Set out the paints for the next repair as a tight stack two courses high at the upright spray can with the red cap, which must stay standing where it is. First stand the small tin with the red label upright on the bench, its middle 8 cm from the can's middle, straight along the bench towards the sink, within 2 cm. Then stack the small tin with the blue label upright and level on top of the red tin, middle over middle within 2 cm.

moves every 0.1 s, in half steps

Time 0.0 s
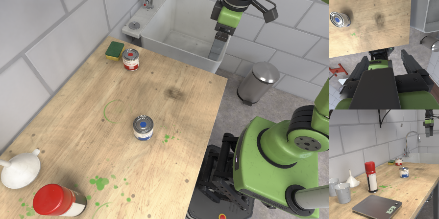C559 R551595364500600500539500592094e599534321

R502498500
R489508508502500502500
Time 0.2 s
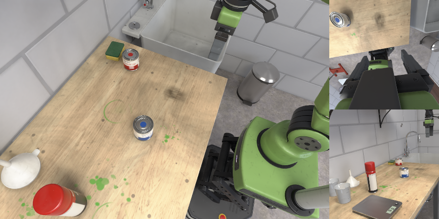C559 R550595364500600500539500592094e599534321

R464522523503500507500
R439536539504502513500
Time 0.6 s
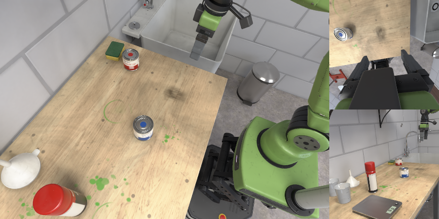C559 R537603373491600504539500592094e592537327

R415550556511504524500
R415550556512504526500
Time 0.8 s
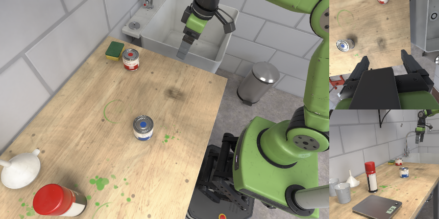C559 R528609379483598508541500591094e587540331

R415550556512504526500
R415550556512504528500
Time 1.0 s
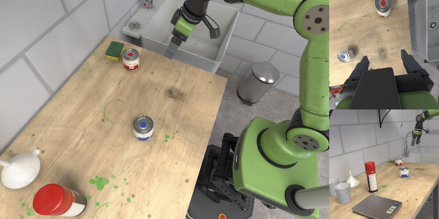C559 R518615384474596512542500591094e583544335

R415550556514504528500
R415548554514502528500
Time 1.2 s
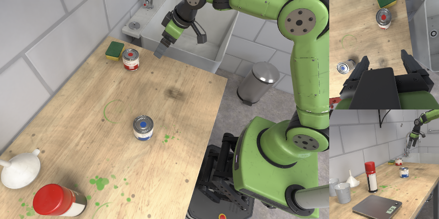C559 R509620390465592516543500590094e578548339

R415548554514502528500
R417548556514504526500
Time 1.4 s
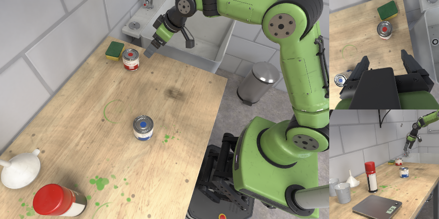C559 R500626396457588521544500590094e574553343

R417550556514504526500
R417550554512504524500
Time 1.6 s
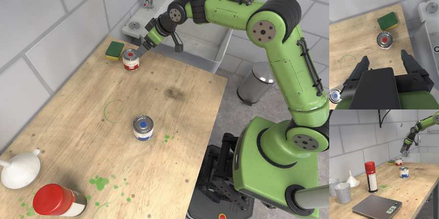C559 R491631402450583525545500589094e569559347

R419550552511502522500
R428548548511502520500
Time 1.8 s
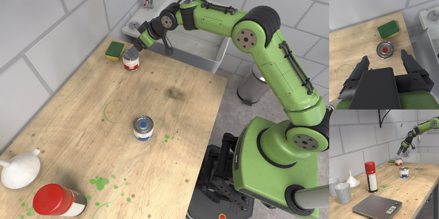C559 R483637407445579528546500589094e564568351

R441544540510502516500
R462528525
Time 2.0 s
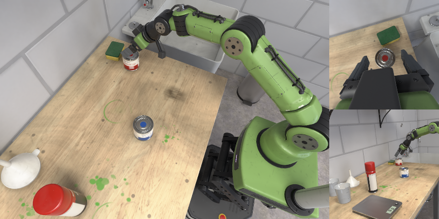C559 R477642411442575531546500589094e561576354

hold
hold
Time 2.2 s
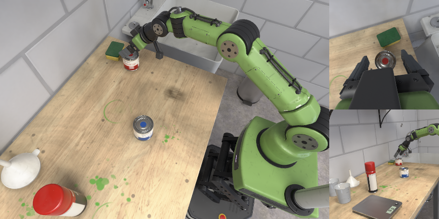C559 R476642412441575531546500589094e560580355

R502496498502500502500
hold
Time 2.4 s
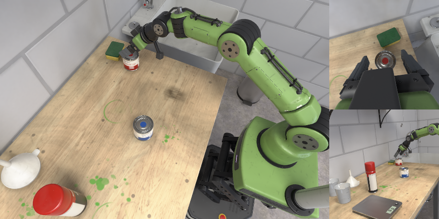C559 R476642411441574531546500589094e560579355

hold
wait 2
R504496499
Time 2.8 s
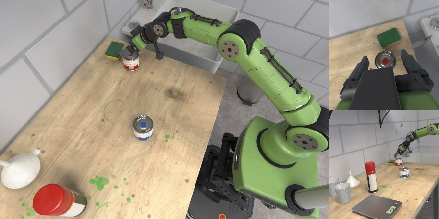C559 R476642411441574531546500589094e560579354

R504494499
hold
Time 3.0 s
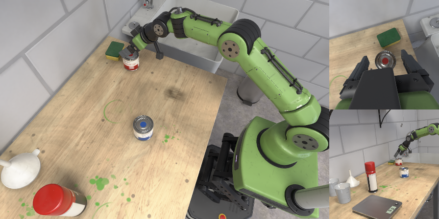C559 R476642411441574531546500589094e560579354

hold
R502502498
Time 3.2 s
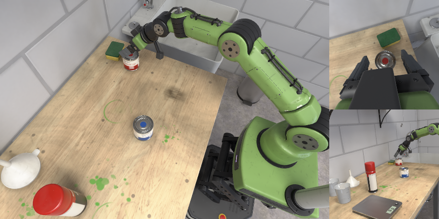C559 R476642411441574531546500589094e560579354

R502522500
R500544500
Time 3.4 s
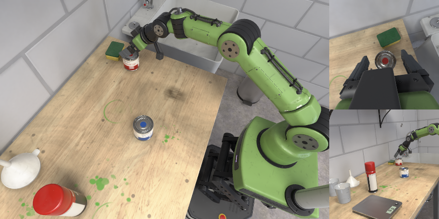C559 R476644411441574531546500589094e559580355

R498560500
R498564500
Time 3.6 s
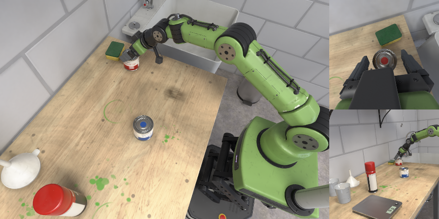C559 R476650411441574531546500589094e558584355

R500554500
R500538500
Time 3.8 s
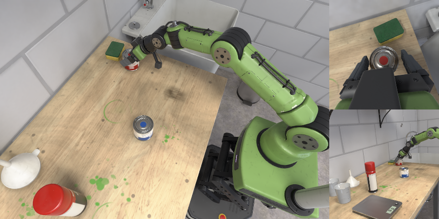C559 R475656412441574531546500589094e557587356

R500518500
hold
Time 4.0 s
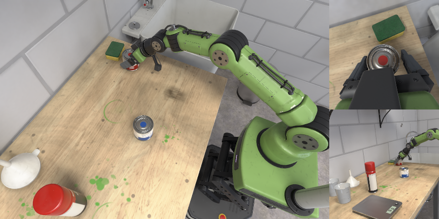C559 R475660412441574531546500589094e557589356

hold
R504496499500502500470
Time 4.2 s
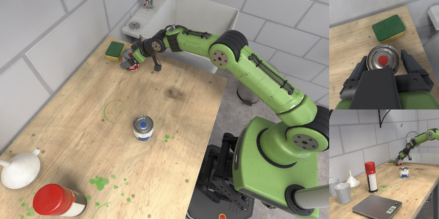C559 R475660412441574531546500589094e557589356

hold
hold
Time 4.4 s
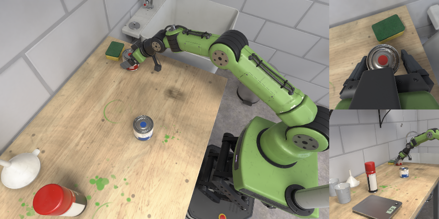C559 R475659412441574532547500588094e557589356

hold
hold
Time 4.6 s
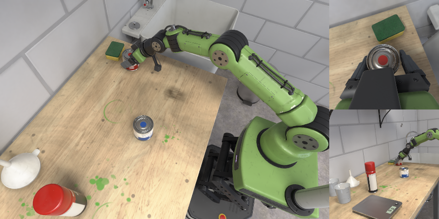C559 R475659412441574532547500588079e557589356

R502498500
hold
hold
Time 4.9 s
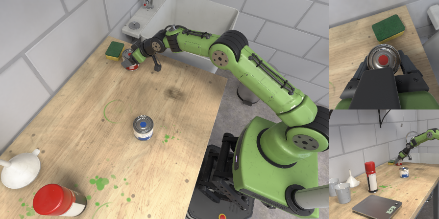C559 R475659412441574532547500588078e557589356

R500482484500496500500
R498468461500490500500
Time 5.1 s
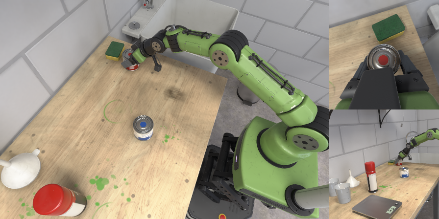C559 R475659411441575531546500589078e557588356

R492456432500484502500
R491456412500480502500
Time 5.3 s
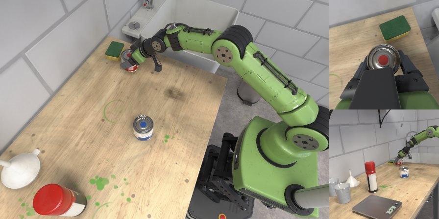C559 R474655404439574528541500591078e557582353

R487460397500476500500
R486466391500472500500
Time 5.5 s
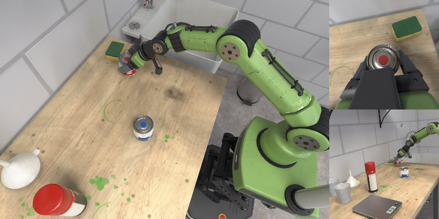C559 R473651394437574523534500594078e557576349

R485474386498468500500
R487478389498468500500
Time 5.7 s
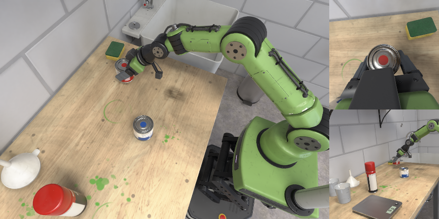C559 R471648382435574515523500597078e558571345

R487480387500466500500
R485482386500466500500
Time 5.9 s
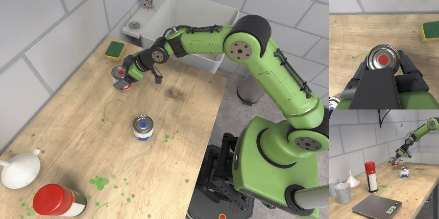C559 R469647370433574507511500599078e558568342

R485486386500466500500
R487490385500464500500
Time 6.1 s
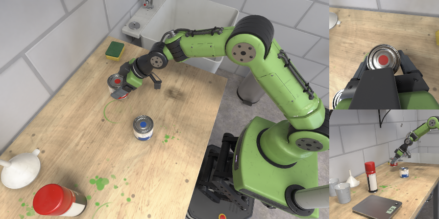C559 R468646361433574501501500600078e557567338

R487490385500464500500
R487494387500464500500
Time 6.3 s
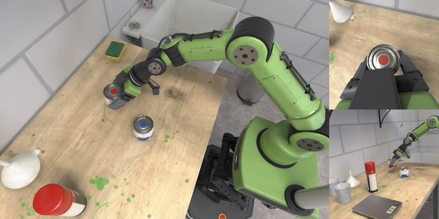C559 R466645346434574490485500599078e556566335

R487498389500464500500
R487500389498464500500
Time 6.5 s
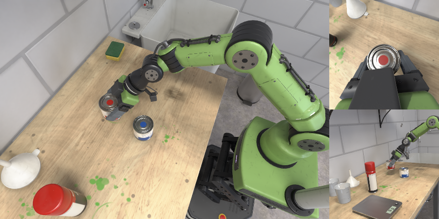C559 R464645334436575482472500596078e554566332

R489502387498466500500
R489502389500468502500
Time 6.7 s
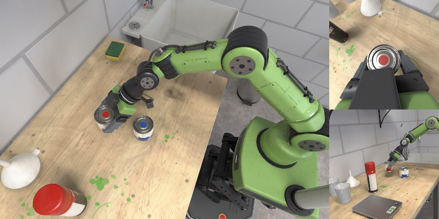C559 R462646322439575473460500592078e552568329

R491506387500470502500
R490508391500470502500
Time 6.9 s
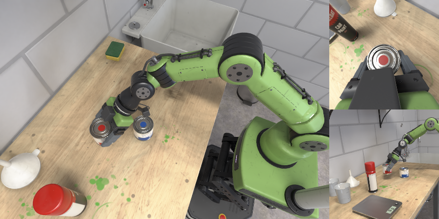C559 R461647310442574467450500587078e550570326

R492512394500474500500
R493514400500478500500
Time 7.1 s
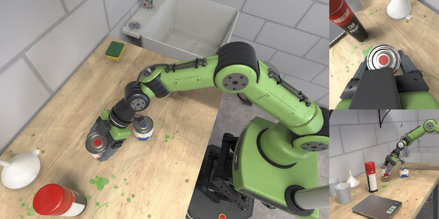C559 R460649298446574461441500581078e547573322

R497516417500482500500
R497514439500486502500
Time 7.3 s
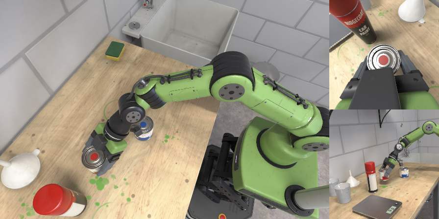C559 R459651289449575457436500577078e545576318

R501508468
hold
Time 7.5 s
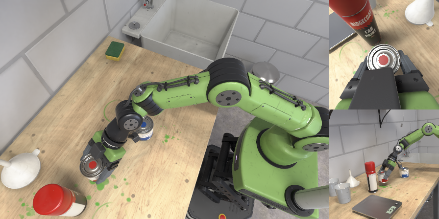C559 R458653284450574456433500575078e544577316

hold
hold
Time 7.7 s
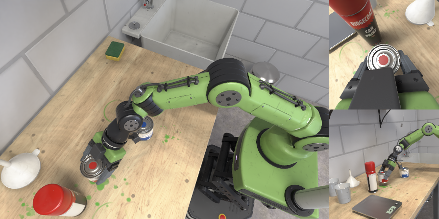C559 R459653284450574456434500575078e544577316

R502494500
hold
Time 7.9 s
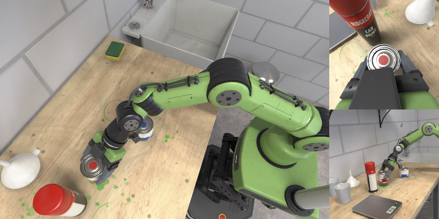C559 R459653284450574456434500575078e544577316

R497500493
R489508482
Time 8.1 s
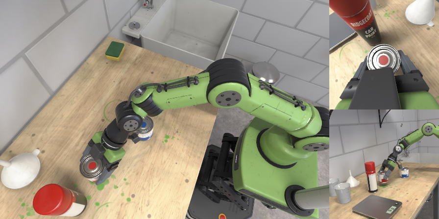C559 R458653284450574456434500575078e543578316

R482516473
R482520473
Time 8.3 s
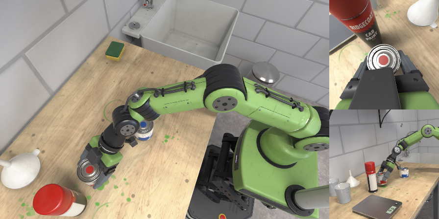C559 R456655281450574456433500575078e542581314

R487518482
R495514491
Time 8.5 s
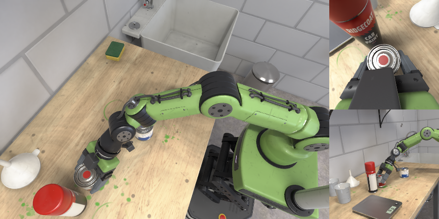C559 R454658278450574456434500575078e540585313

R500508498
hold
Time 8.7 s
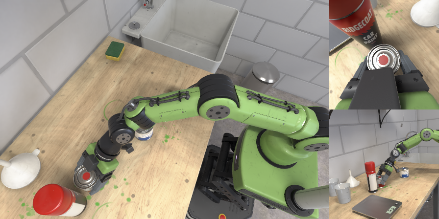C559 R454659278450574456434500575078e540586313

hold
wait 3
R503494505
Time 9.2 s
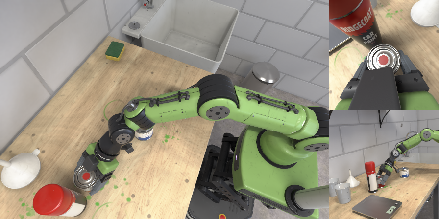C559 R453659278450574456434500575078e540586313

hold
hold
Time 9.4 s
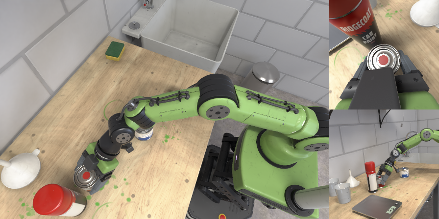C559 R453659278450574456434500575078e540586313

hold
R504496501498500500516
hold
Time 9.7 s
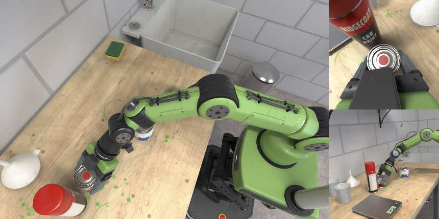C559 R453659278450574455434500575078e540586313

R504496501500500500500
hold
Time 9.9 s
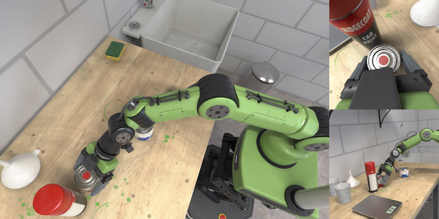C559 R453659278450574455434500575094e540586313

hold
hold
R504496503
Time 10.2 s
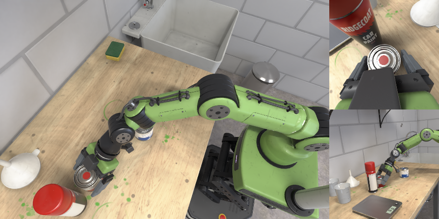C559 R454659278450574455434500575094e540586313

R511482508
R518464515
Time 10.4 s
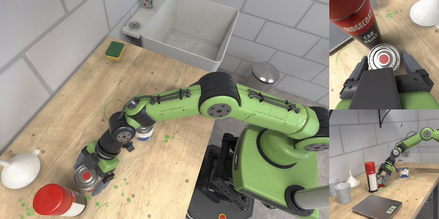C559 R455657279450574456434500575094e540585313

R527446522
R530438527
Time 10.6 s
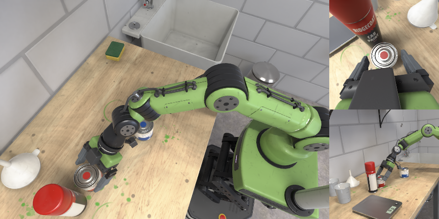C559 R457651282450574456434500575094e543579315

R531440525
R525450520
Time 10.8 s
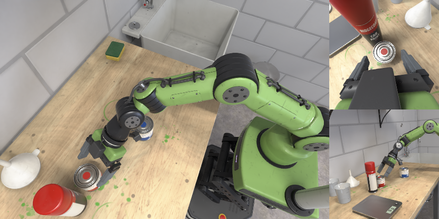C559 R460645284450574456434500575094e546573316

R516468513
hold
